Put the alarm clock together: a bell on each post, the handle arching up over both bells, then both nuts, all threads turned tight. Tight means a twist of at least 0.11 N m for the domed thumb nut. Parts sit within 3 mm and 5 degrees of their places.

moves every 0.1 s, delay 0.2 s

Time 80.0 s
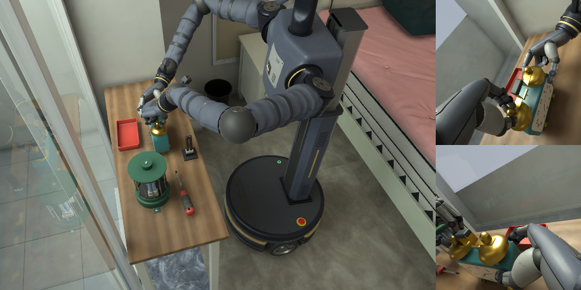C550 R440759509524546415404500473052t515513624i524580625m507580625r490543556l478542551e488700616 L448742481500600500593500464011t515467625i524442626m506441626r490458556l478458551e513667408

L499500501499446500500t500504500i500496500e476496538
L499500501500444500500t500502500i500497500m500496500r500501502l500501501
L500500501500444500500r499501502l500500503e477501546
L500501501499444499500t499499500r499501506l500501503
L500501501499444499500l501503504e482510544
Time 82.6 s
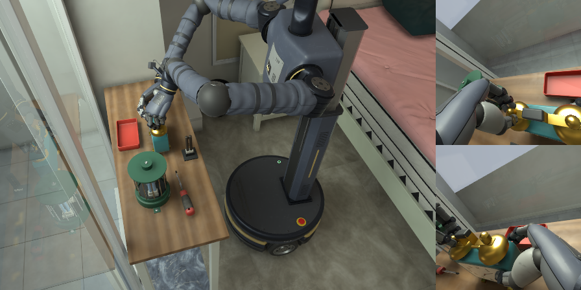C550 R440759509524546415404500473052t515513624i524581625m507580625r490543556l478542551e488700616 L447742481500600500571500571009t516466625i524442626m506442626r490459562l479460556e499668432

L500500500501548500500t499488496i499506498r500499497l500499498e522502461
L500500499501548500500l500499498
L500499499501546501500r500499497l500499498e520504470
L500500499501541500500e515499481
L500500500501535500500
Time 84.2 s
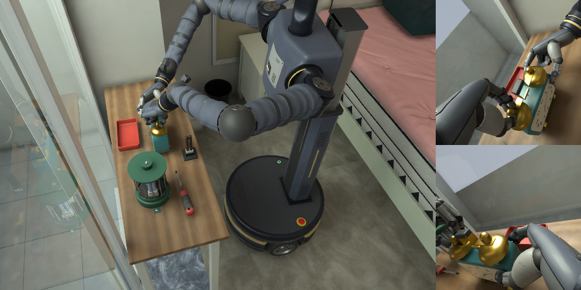C550 R440759509524546415404500473052t515513624i524580625m506580625r490543556l478542551e488700616 L448742481500600500595500470012t515467624i524441626m507440626r490457556l478458551e512667409

L499500501499444500500t500501500i499496500m500497499r500502506l501502505
L499500501499444500500i500498500r500502506l501503505e476500547
L500501501500444499500r500500503l501502505
L500500501500444499500m500501500r500500502l500500503e482509544
L500501501499456499500r500500502l500500502
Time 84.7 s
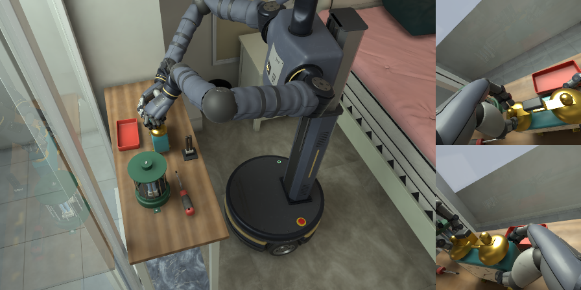C550 R440759509524546415404500473052t515513624i524580625m506580625r490543556l478542551e488700616 L447742481499600501579500562021t515471624i524435625m507435625r490460561l479460555e501667427

L500500501499478499500l500500502
Lr500500502
Lr500500502
hold
L500501501t500496500i500505500m500505500
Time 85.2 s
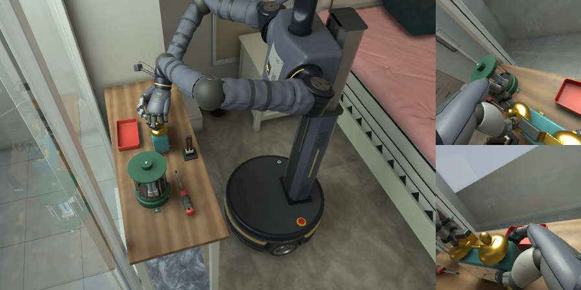C550 R440759509524546415404500473052t515513624i524580625m506580625r490543556l478542551e488700616 L447742481500600500529500596020t515471624i524435625m507436625r490460564l478461559e496670441

hold
Lt500496500i500506500m500505500
Lt500501500i500506500m500505500
Li500506500m500501500
Lt500498499i499501499m500501499
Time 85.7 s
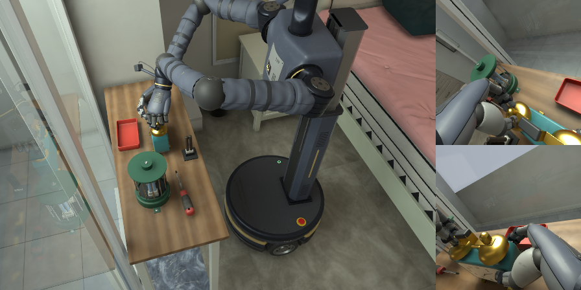C550 R440759509524546415404500473052t515513624i524580625m506580625r490543556l478542551e488700616 L447742481500600500529500596013t515468624i524440626m507440625r490460566l478460559e496670441

Lt500493498i499502498m499503498r500500499l500500499
Lt501490498i499503498m499504498r500500497l501500497
L500500500500510500500t501492498
L500500500500530500500i499504499r500500497
L500499499500544500500r500500497l500500498e513489468
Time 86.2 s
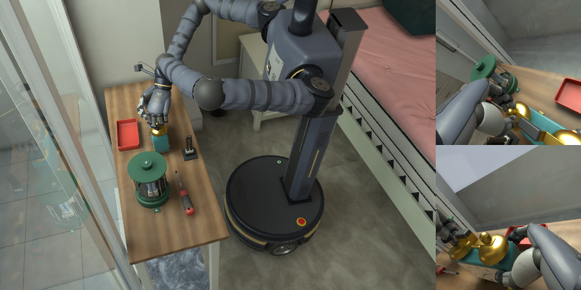C550 R440759509524546415404500473052t515513624i524580625m506580625r490543556l478542551e488700616 L447742481500600500529500596011t515467624i524442625m506441625r490460565l479460558e496670441

L500499499501548500500t499493498m500504498l500500498
L500500499501548500500t499492498i499505498r500500497l500500498e519493460
L500500500500548501500t498491497i499506498m500505498r500500497l500499498
L501499500500549501500t498490497l500499498
L501500499500549500500r500499498l500499498e522503464
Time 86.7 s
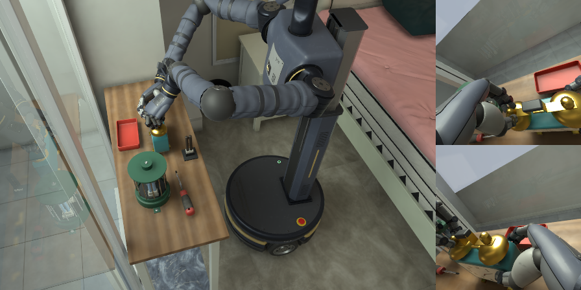C550 R440759509524546415404500473052t515513624i524580625m506580625r490543556l478542551e488700616 L447743481501600500586499551009t516466624i524442625m506442625r490460560l479460555e503667425

L500500499501545500500l500499498
L499499499501540500500e515500480
L499499499501536500500r499499499
L499499499501524500500e506498494
L499499499501510500500
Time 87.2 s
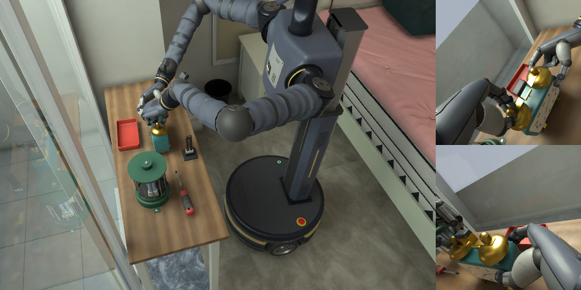C550 R440759509524546415404500473052t515513624i524580625m506580625r490543556l478542551e488700616 L448743481500600500595500469009t515466624i524443625m506442625r491459557l478459552e512668409

Lr500499499
hold
hold
hold
hold
L499499499
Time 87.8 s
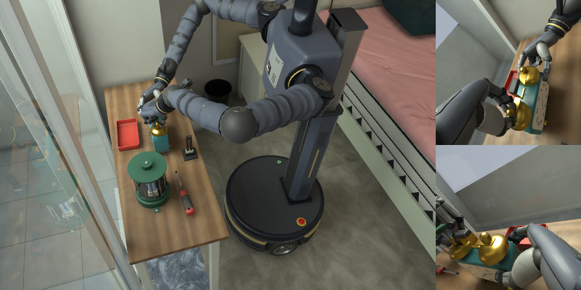C550 R440759509524546415404500473052t515513624i524580625m506580625r490543556l478542551e488700616 L448743481500600500586500449009t515466624i524443625m506442625r490458556l478459551e514667407

hold
Lt498492498i499504499r500499499
Lt498491497i498505498
hold
L500499500500498500500t499494498i499503499m500503499
L500499500500491500500t500499500i500501500m500501500
L500499500499481500500t500501500i501499500m500499500e496499505
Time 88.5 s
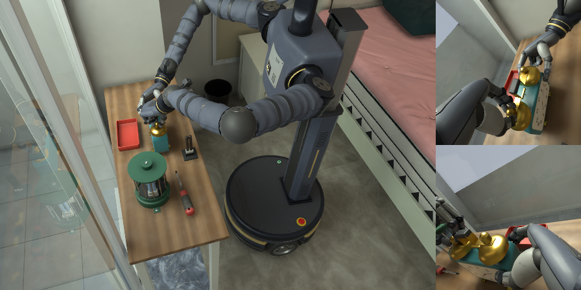C550 R440759509524546415404500473052t516513624i524580625m506580625r490543556l478542551e488700616 L447742481500600500586500449009t515466624i524442625m506442625r490457556l478459551e514667407

L500500500499467500500t500502500i500498500m500498500e490513507
L500500500500456500500t500503500i500496500m500497500e485517512
L500500500500449500500t500503500m500497500
L499500501500445500500
L499500502499444500500i500497500m500498500r500502502l500501502e474499545
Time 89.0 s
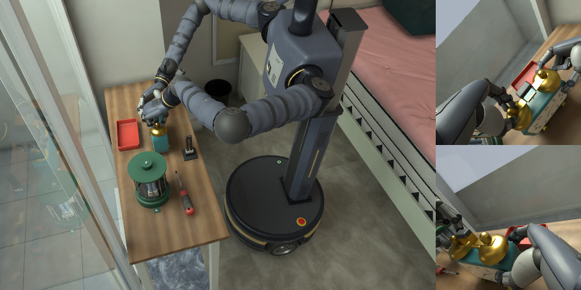C550 R440759509524546415404500473052t515513624i524580625m506580625r490543556l478542551e488701616 L447742480500600501600500502016t515469624i524439625m506438626r490457556l478459551e510671410

L500501502499444499500r500503504l501503503
L500501501499443499500r500501505l501502505e480501548
L500501501500446499500r500501504
L500500501499465500500l500500503e491504528
L501501501499486499500r500500502
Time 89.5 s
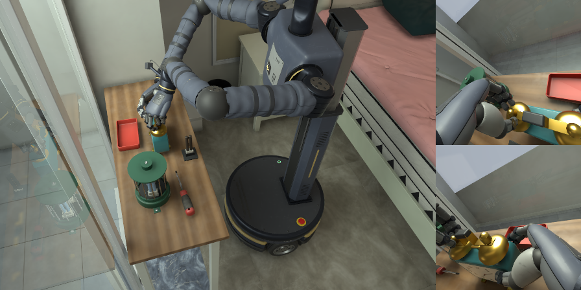C550 R440759509524546415404500473052t515513624i524580625m506580625r490543556l478542551e488700616 L447742480500600501557500582020t515471624i524436625m506436626r490460559l479461554e498672432

Lr500500502l500500502
Lr500500502
Lr500500502l500500502
Lr500500502
L500501500r500500502
L500501500
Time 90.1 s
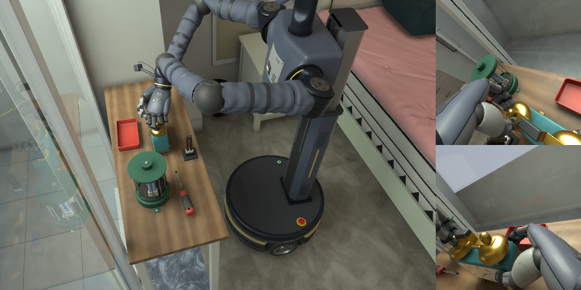C550 R440759509524546415404500473052t515513624i524580625m506580625r490543556l478542551e488700616 L447742481500600500529500596020t515471624i524435625m506436626r490460563l479461558e496673440

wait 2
Lt500496500i500506500m500506500
hold
Lt500496500i499506500m500506500
Lt500498500i499506499m500506499
Lt500499500i499502500m500502499
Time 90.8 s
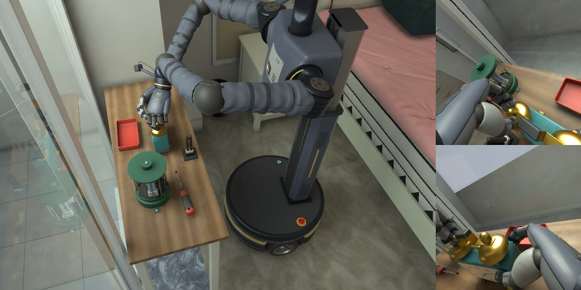C550 R440759509524546415404500473052t515513624i524580625m506580625r490543556l478542551e488700616 L447742481500600500529500596014t515468624i524439626m506440626r490460566l478461559e496674440

Lt501495498i499503499m500503498
Lt501490497i499504499m500504498r500500497l501499498
Lt501488496i499505497m500505497
L500500501500509500500i499505498l501499497
L500500500501528500500i499506498m500506498r500500497
L500500500501543500500m500506498l500500498e512488470
L500500499500548500500r500500497l500500498
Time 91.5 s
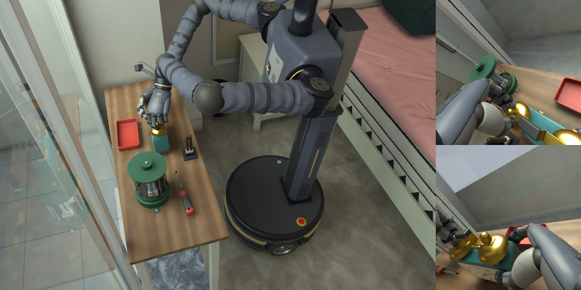C550 R440759509524546415404500473052t515513624i524580625m506580625r490543556l478542551e488700616 L447743481500600500534500594010t515466624i524442625m506442625r490460563l479460557e496673439

L500500500500548500500
L500500500501548500500r500500497l500499498e521498459
L500500500501549500500
L501500500500549500500e522503465
L501500500500546501500t499489497r499499498l500499498
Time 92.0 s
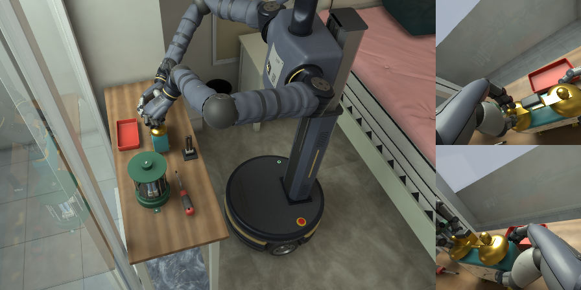C550 R440759509524546415404500473052t515513624i524580625m506580625r490543556l478542551e488700616 L447743481501600500593500536009t516467624i524442625m506443625r490460559l479460554e504670420

L500500500501542500500e516500479
L500500500501538500500e512498486
L499499500501524500500r500498499l500500499
L499499500501509500500
hold
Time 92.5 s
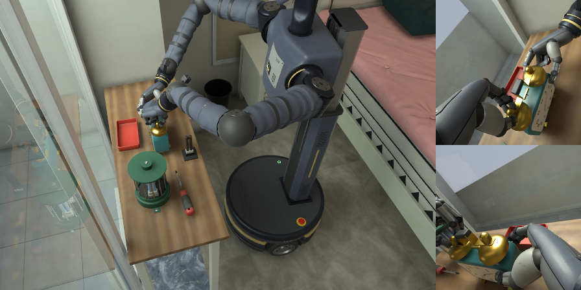C550 R440759509524546415404500472052t515513624i524580625m506580625r490543556l478542551e488700616 L448743481500600500590500456009t516466624i524442625m506443625r490459557l478458552e513670407

hold
L499500500500500500500
hold
L500500500500497500500t499494498i500503499m500503499
L500500500500490499500t500499500i500501500m500501500e498495504
L500500500500480499500t500501500i500499500m500499500
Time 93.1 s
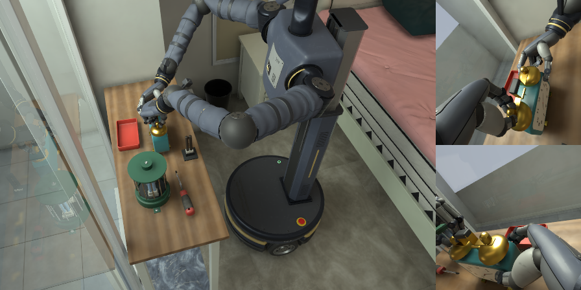C550 R440759509524546415404500472052t515513624i524580625m506580625r490543556l478542551e488700616 L447743481500600500586501449009t516467624i524442625m506443625r490457556l478458551e514671406

L500500500499466500500t500502500i499497500m500497500e490500512
L500501500499455500500t500503500i500496500m500496500
L500501501500448500500t500503500i500496500e478497532
L499500501500445500500m500497500
L499500501499444500500t500501500i500498500m500497500r500502503l500501501e475499546
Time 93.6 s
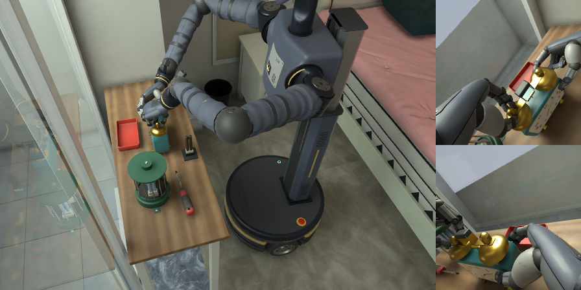C550 R440759509524546415404500473052t515513624i524580625m506580625r490543556l478542551e488700616 L447743481500600500600500494015t515469624i524439626m506440626r490457556l478458551e510670411

L500501501499443499500r500502506l501502505
L500500501499443499500r500501505l500501504e480508546
L500500500499447499500r500500503l500500504
Rt498530494i499487499 L501500501499467499500r500500502l501501504
L501501501500488499500r500500502l501501504
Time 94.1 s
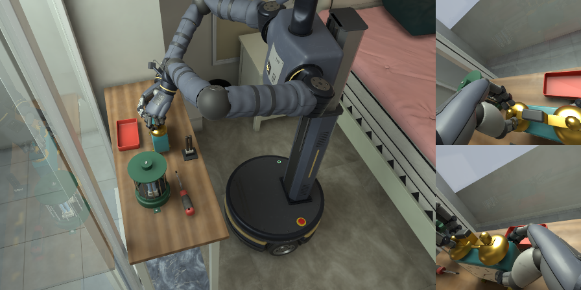C550 R440759509524546415404500473052t515513624i524580625m506580625r490543556l478542551e488700616 L447742481499600501556500583021t515471624i524436626m506436626r490459561l478460555e498671433

Lr500500502
L500500499500500500500r500500502
Lt500496500i500505499m500505499r500501503
Lt500495500i500506499m500506499
Li500506500m500506500
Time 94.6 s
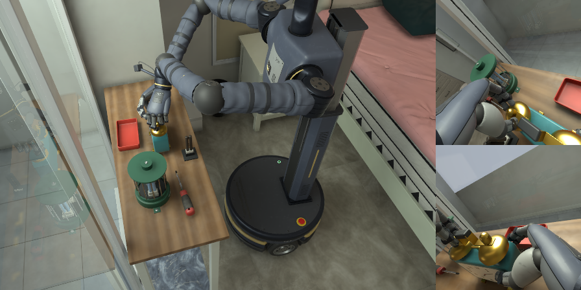C550 R440759509524546415404500473052t515513624i524580626m506580625r490543556l478542551e488700616 L447743481500600500529500596021t515471624i524436626m506436626r490459564l479461559e496674440

Lt500496500i500504500m500505500
Lt500501500i500504500m500499500
Lt500497499i499501500m500502499
Lt501492498i499502499m500504498r500500498l500500499
Lt501488497i499503499m499506498r500500497l501500497
L500501500500503500500t501491497m499504498
